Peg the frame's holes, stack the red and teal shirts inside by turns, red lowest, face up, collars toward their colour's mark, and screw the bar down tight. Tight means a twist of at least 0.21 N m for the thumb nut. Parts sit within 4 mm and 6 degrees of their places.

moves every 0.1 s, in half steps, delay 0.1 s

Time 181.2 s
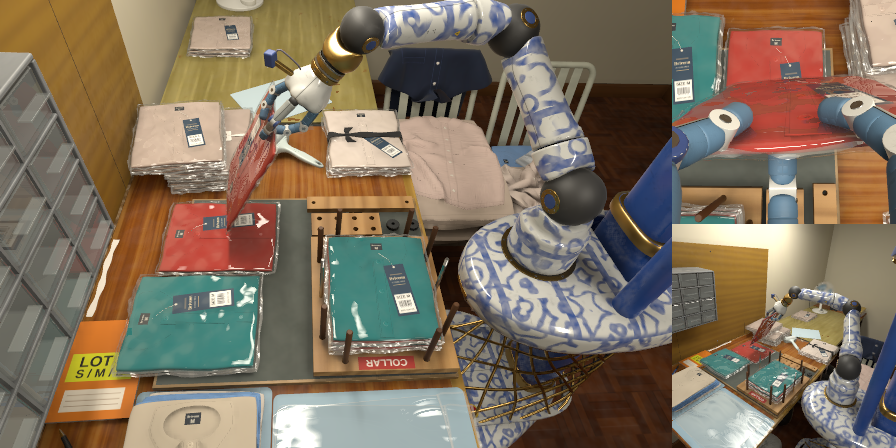C548 R479630433440580496533530589031t500469650i531515649m496501640e592593464

R546400471503476484500
R557416463503464486500
R571442454503448491500t500499497i499499499
R576470444502436494500t500499496
R580492439501432496500t500500495i498500499
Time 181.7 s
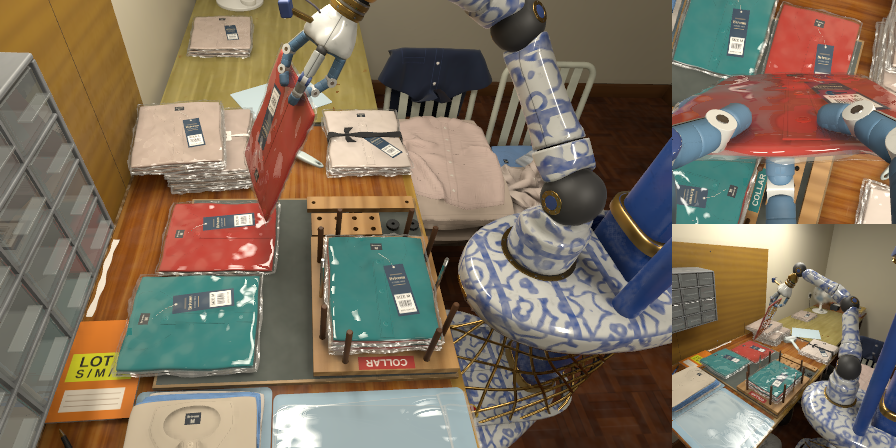C548 R491607425452587485514524596030t500468648i528516647m495500640e591587459

R581500437501430496500t500503496i495505499
R581504437501430496500t500506498i492509498
R579504436499430496500t500508501i489513498
R578504438499430497500
R579504436501428498500
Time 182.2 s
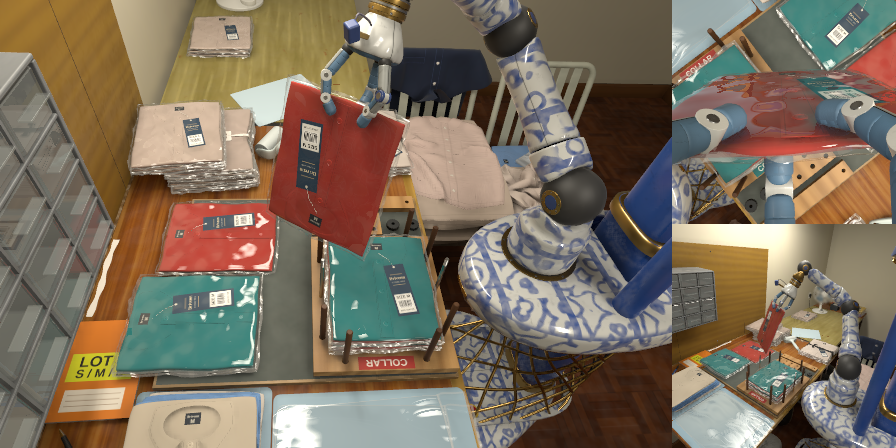C548 R515604404475588460448522582031t500466645i529514646m496499639e589594464

R582504435501428498500
R574504439501434496500
R544504464501460496500
R515504488499486497500
hold
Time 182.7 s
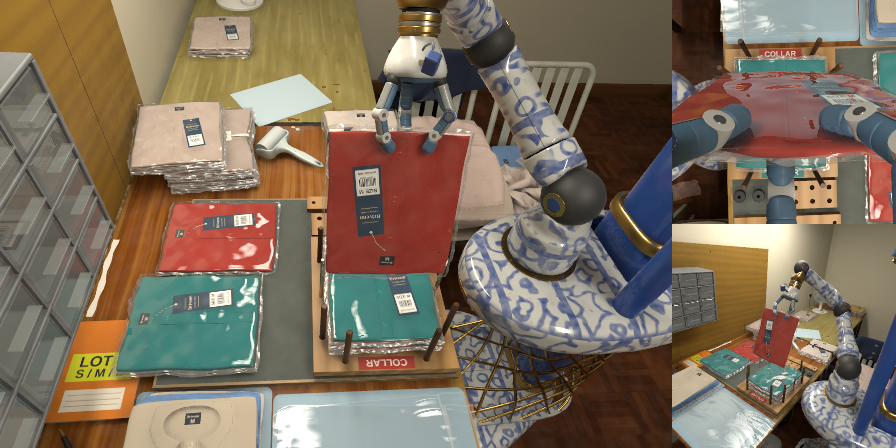C548 R535604388501589454411522541031t500468646i528518646m495501640e580598462

hold
hold
hold
hold
hold
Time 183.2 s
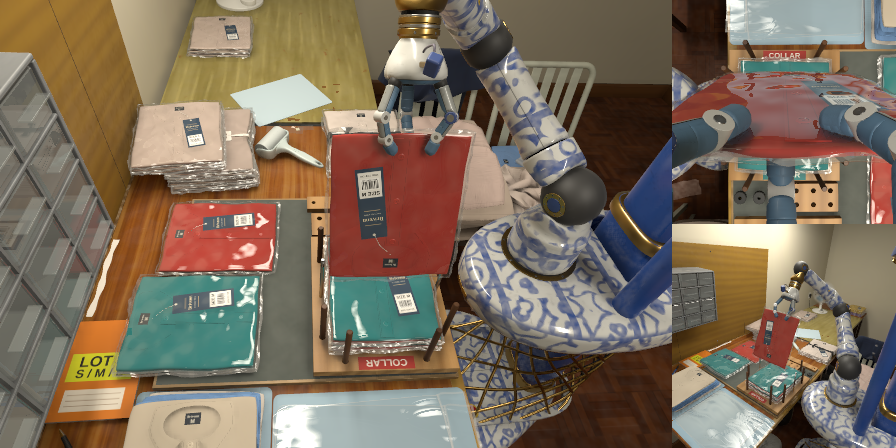C548 R535605388502589453411523540031t500468646i528518646m495501640e580599462

hold
R513544494499496502500
R526586486
R522604486499496502500
R510602484
R502580469496500499500
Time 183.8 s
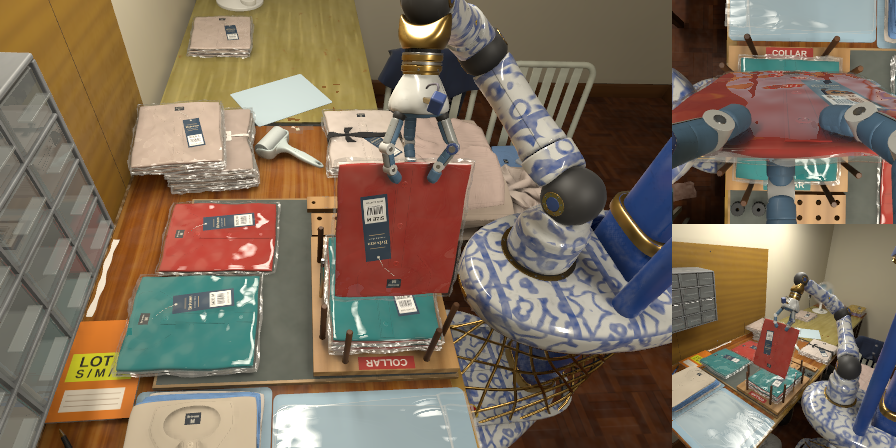C548 R538620386502589454410522538031t500468646i528518646m494501640e581607468

R503554461492500497500
R501544492484500499500
R498546535475500500500
R495550570471500498500
R494556580472500497500
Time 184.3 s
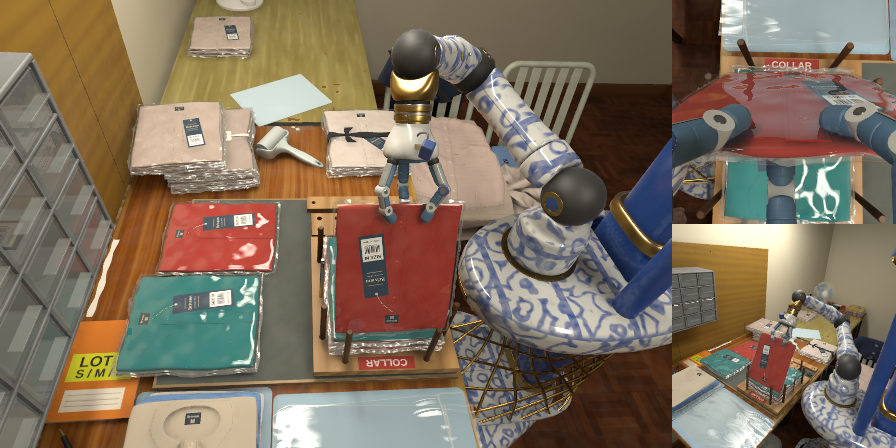C548 R539636382503584446410526535031t500468646i528518646m494501640e582622475

R494566580472500497500
R493572576471500498500
R494578566471500498500
R495584558473500497500e558588505
R495584545476500496500e558554505
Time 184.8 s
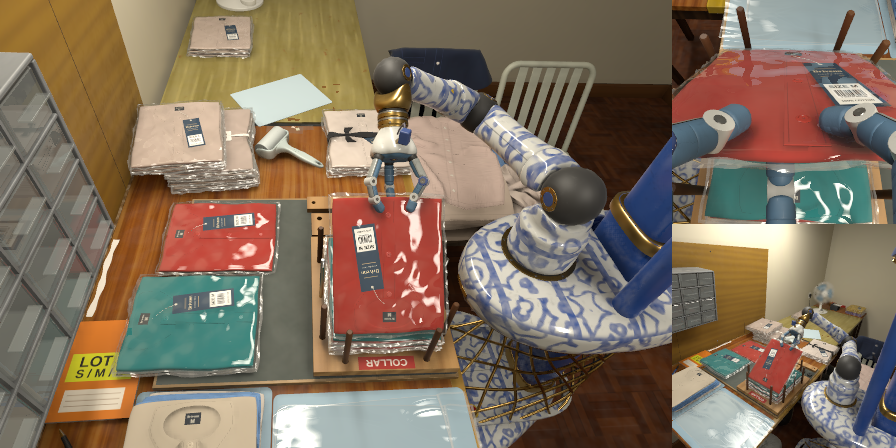C548 R537655403504563422411537525031t500468646i527518646m493501641e598656484

R497580535478500497500e551532505
R498576525480500497500e539520503
R498568518484500499500e531512502
R499540510492500499500e516504501
hold
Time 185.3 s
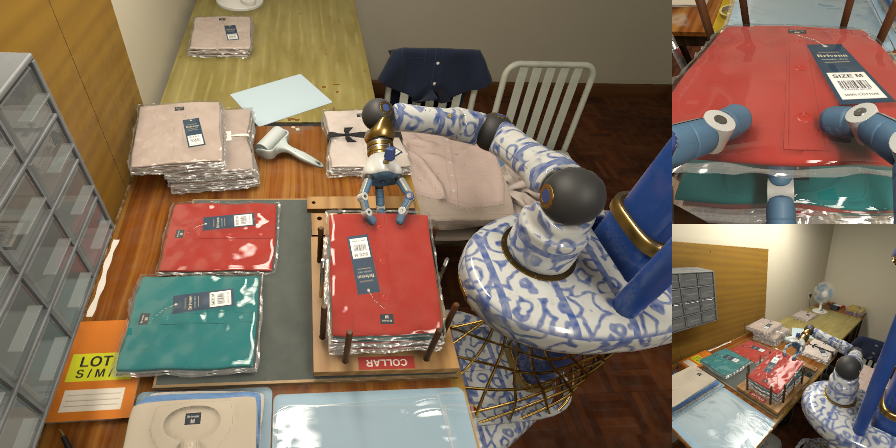C548 R537675412506545411411543516032t500468646i527518646m492502642e611667484

hold
hold
hold
hold
R500498500
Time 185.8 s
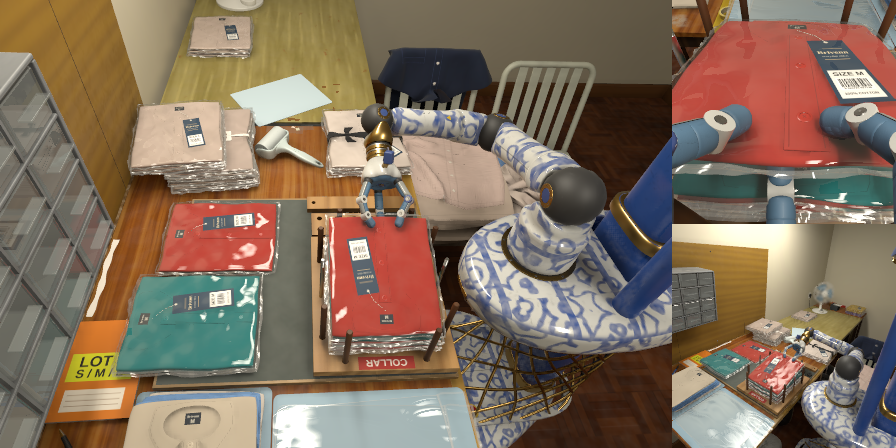C548 R537678412505543410411543515032t500469646i527518646m492502642e612667484

hold
hold
hold
Rt500478501i517510501m501500500
Rt500473502i520512502
Rt500472500i521512501
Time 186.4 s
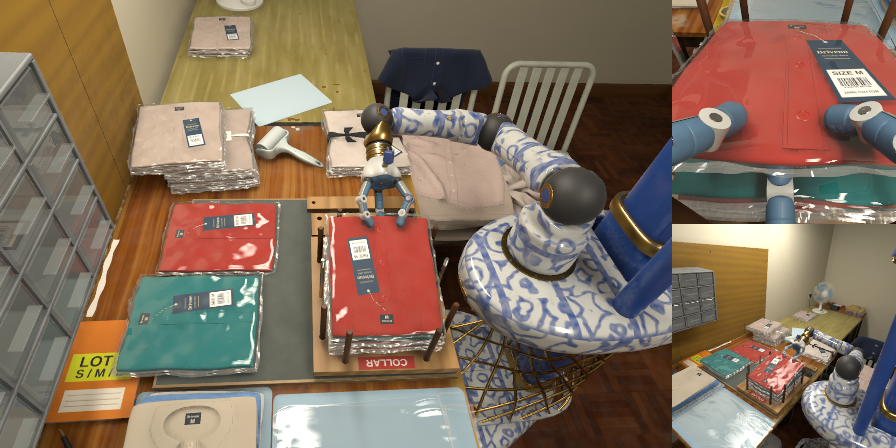C548 R537678412506543410411543515044t500458647i534523647m492502642e611667484

R500498500500500500500t500471496i521512498m499500500
Rt500470492i521512496m500499500
Rt500475493i521512495m500499500
Rt500483494i521511492
Rt500489496i519510491m501500499
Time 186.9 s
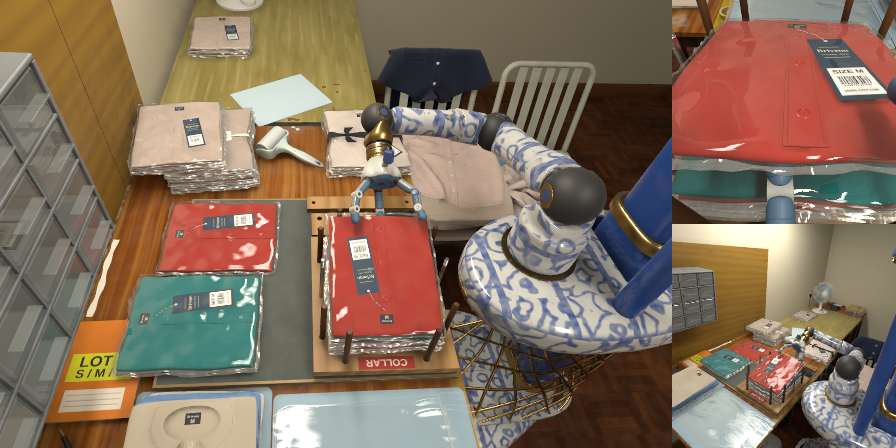C548 R537677412506543410411544515100t500414641i567541644m491502643e611667484

Rt500490496i515508492
Rt500492497i511506494
Rt500492497i508505496
Rt500493497i506504497
R500502500504500499500t500492495i506504496
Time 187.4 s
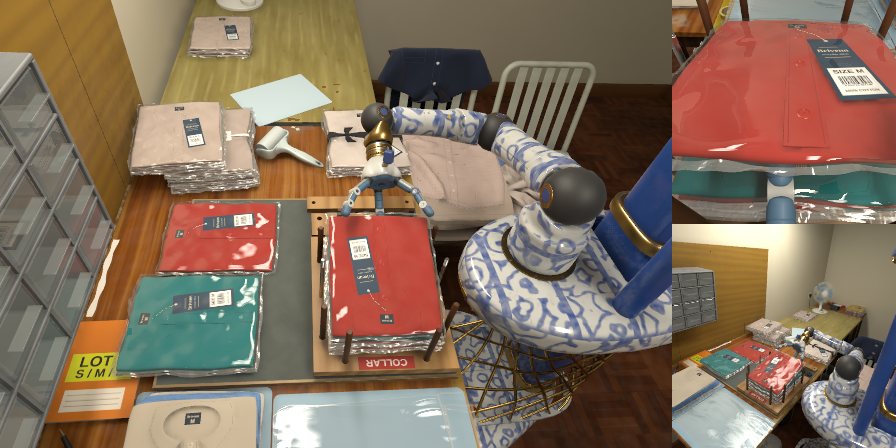C548 R537677412506543410411544515123t500400636i586552634m491502643e611667484

R501506498521502501500t500492494i507504495
R501510498542502502500t500492494i506503495
R501514496552502503500
R499514497550502502500t500499498
R499508497531502502500t500500499
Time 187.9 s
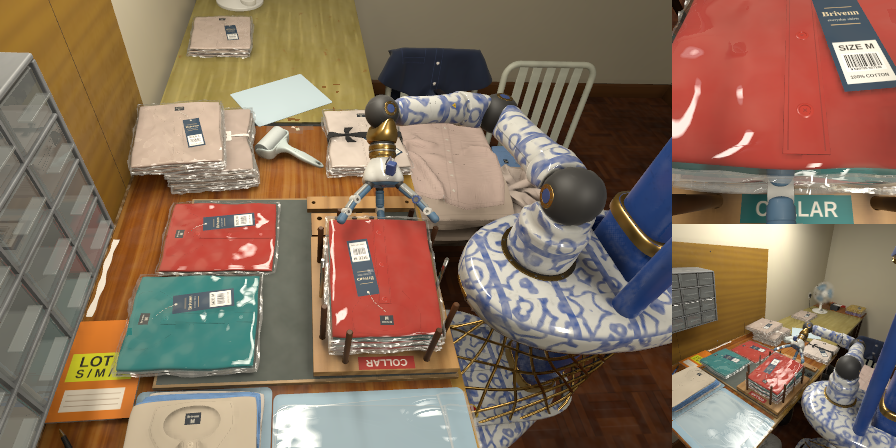C548 R537680412504565424411538527138t500388628i595557628m491502643e609654487

Rt500502500
Rt500502501
hold
R502500501504500499500
R502512501527500501500
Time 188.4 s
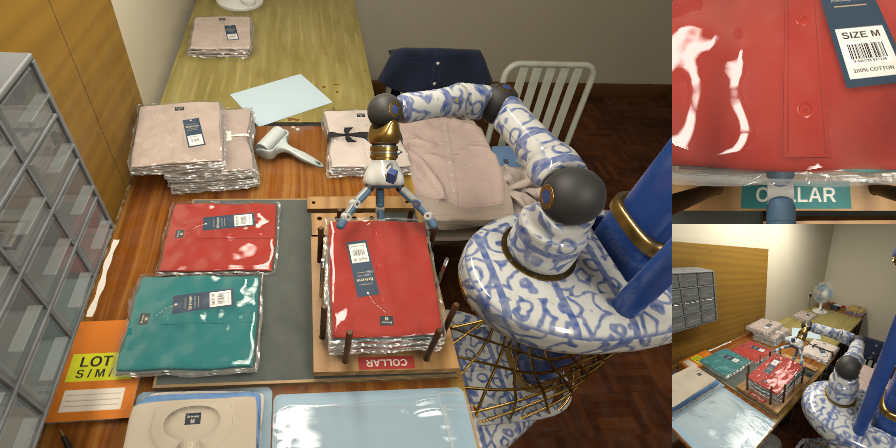C548 R537682412503575434411533533136t500391628i594557629m491502643e608648487

R502524501552500503500
R500530500562500504500
R501528503559500506500
R499516515539500505500e472448482
R499504527516500501500
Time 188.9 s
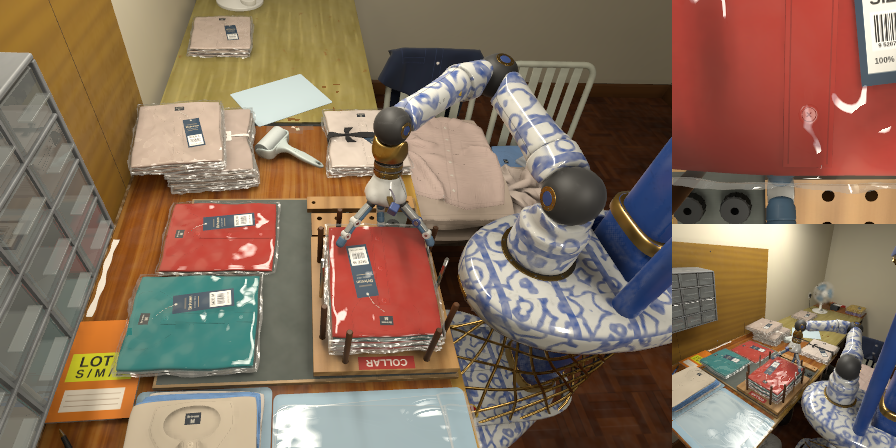C548 R537689414502596471411515543136t500391628i594556629m492502642e599627483

R498494531506500500500
R494486523506500500500
R490468509508500501500
R489452496508500501500t500499499i502500498
R487446487508500501500t500498498i503500498
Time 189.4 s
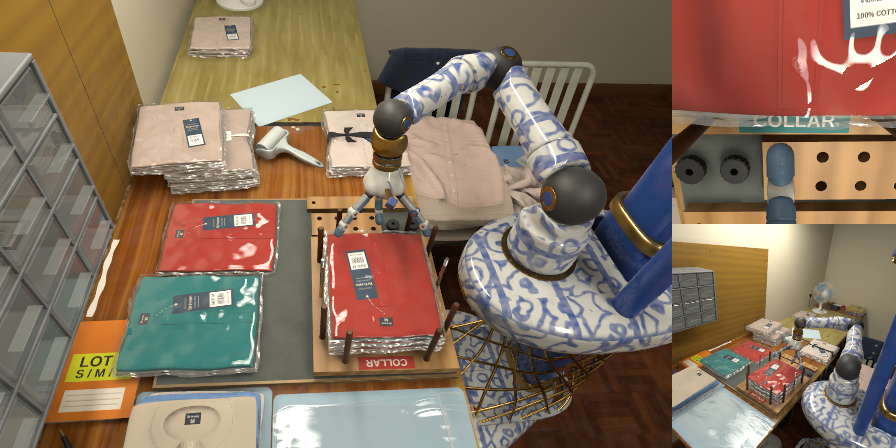C548 R536686420501598481411509544136t500391628i594556629m492502642e599622482

R487450487508500501500
R492468491
hold
hold
hold
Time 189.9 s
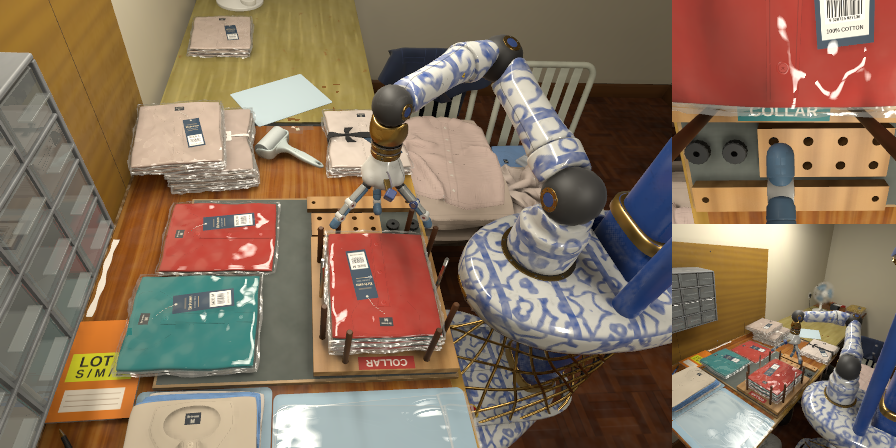C548 R533676418500599486411506545139t500389626i597557627m492502642e596615479

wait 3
R501500503
hold
R500500500
hold
hold
R495458496500504500500
R484422486500512500500
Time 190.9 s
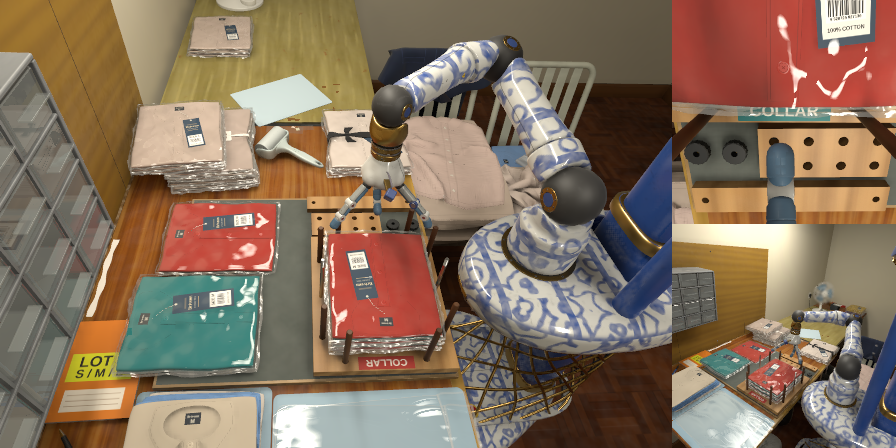C548 R533676418500599486411507545139t500389626i597557627m492502642e596615479

R454438461500534500500e458456462
R423474435500556500500e428460446
R408494424500568500500e418462432
R406500421500570500500
R406500423501570503500
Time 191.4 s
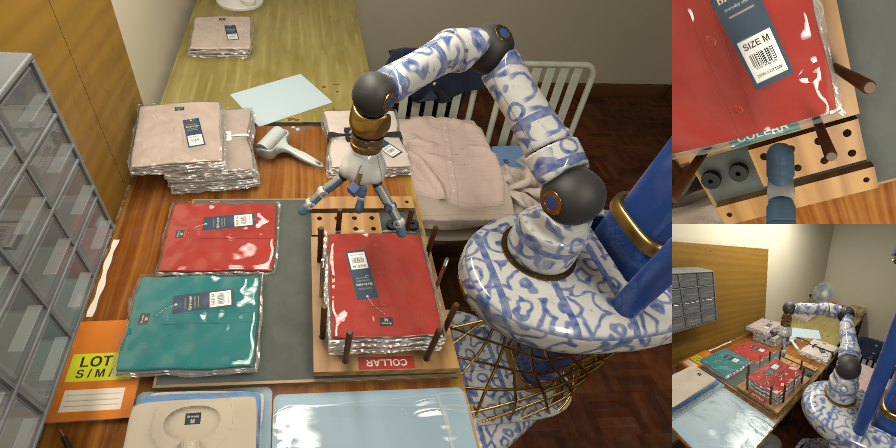C548 R518664407496599487434507574139t500389626i597556627m492502642e583604467

R404502423501570503500
R405502421499570504500
R406502421499570504500
R406500421501570504500
R406504423501568503500
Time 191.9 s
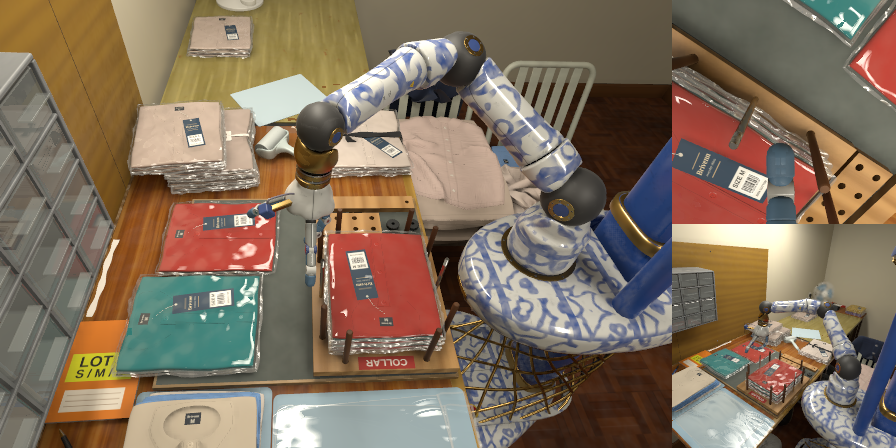C548 R492665386489599492493507600139t500389626i597556627m492502642e561599442

R415522428501562503500
R428544439501552504500
R454566463501534504500
R478584484501516504500e475544485
R492592497
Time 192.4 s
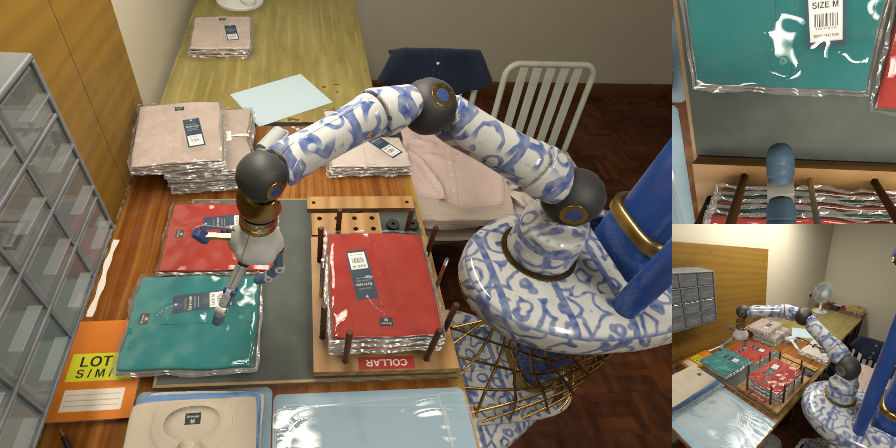C548 R471674370487599499543506590139t500389626i597556627m492502642e546608417

R498586499
R500554500
R502518501500500500500
hold
R500498500
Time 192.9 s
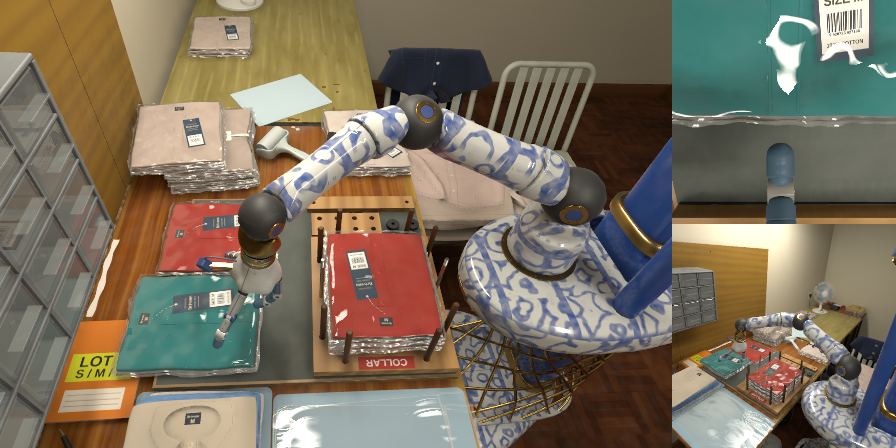C548 R471691370486599500544506589139t500389626i597556627m492502642e543616418

hold
hold
Rm495506505
hold
hold
Rm498502501
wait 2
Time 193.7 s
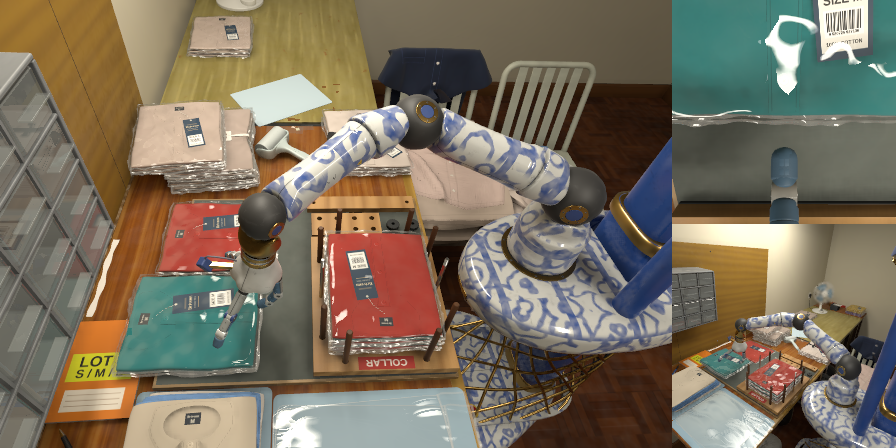C548 R471690370486599500544507589142t500389626i597556627m487508647e543616418

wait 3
R503526491499516489500
R506554481499534478500
R507564475498538476500
R507560479497534478500
R504546489498522487500
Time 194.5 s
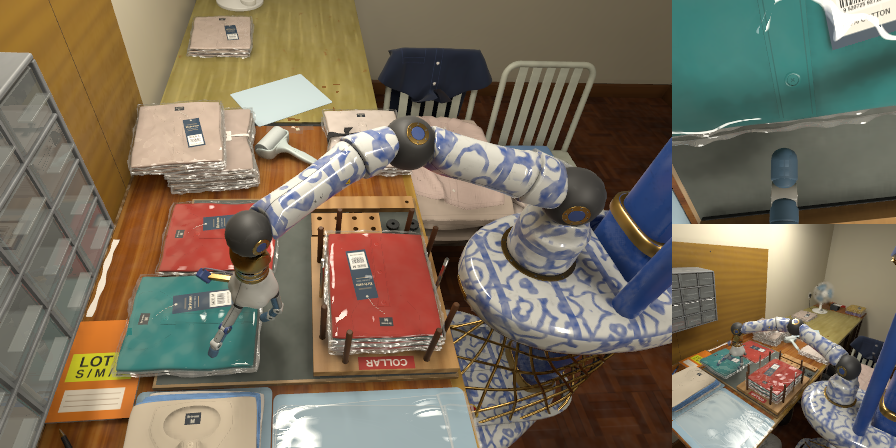C548 R472700366498600500562501579142t500389626i597556627m487508647e540624411

R501532496
R500514500
R503506499
R509506492499498497500
R519504488i499499502
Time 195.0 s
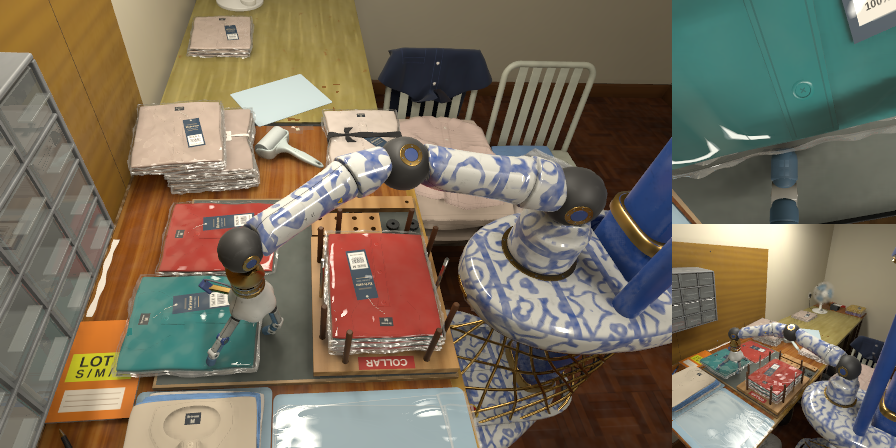C548 R472707365503600500569498572142t500388626i598557626m487508647e539630407

R523504482499496497500t500500501
R525504483i496498504
R525504483501496498500t500501502i497500502
R525504483
R523504482499496497500
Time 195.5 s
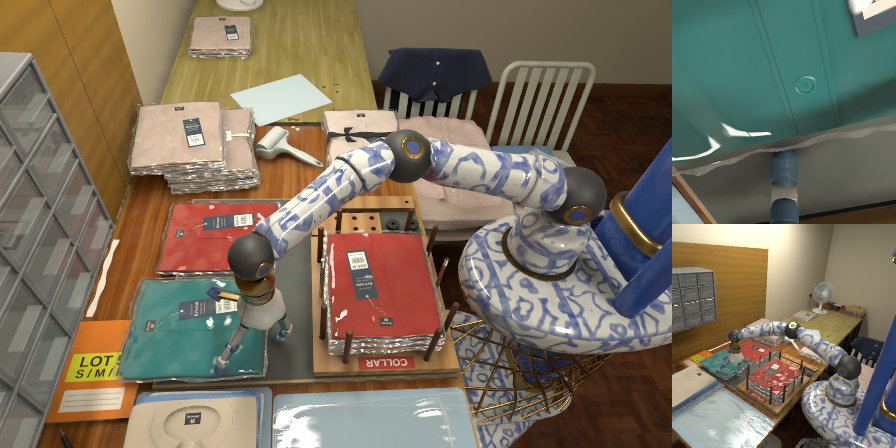C548 R477707361503600499568498573142t500387626i600557625m487508647e539627408

R520504484499496497500
R514504490
R508504496
hold
hold
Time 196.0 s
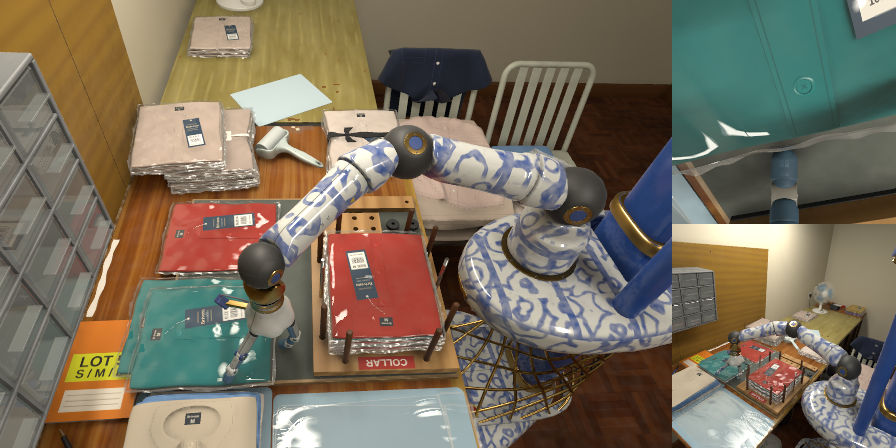C548 R481707357503600500567498575142t500387626i598557626m487508647e540625409

hold
R503504499501498498500
R502502501512496502500
R500502500523496506500
R501500498528496512500t500503502i500499500
R501500496530498517500i501499500
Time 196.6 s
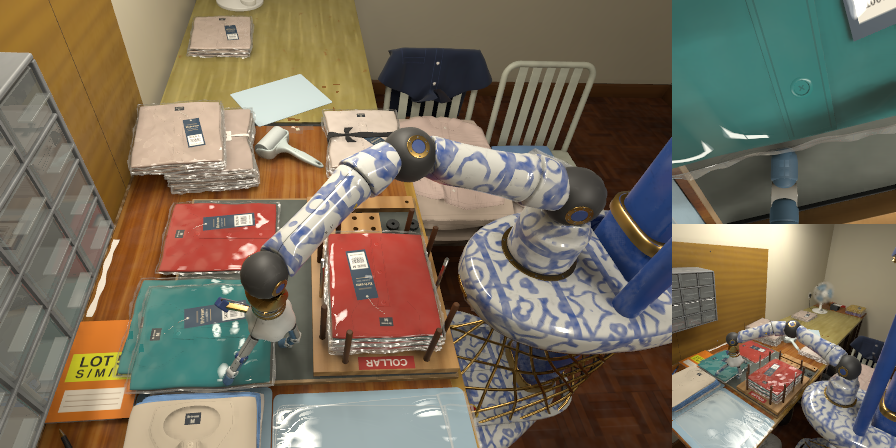C548 R481706358498600510566494575142t500385624i597557627m487508647e540624405

R503500497531500519500t500505503
R503500497531498519500t500506504i502500499
R500500500530494519500t500507504i500501500
R497502503530490519500t500507504i499500500
R490502509525482515500
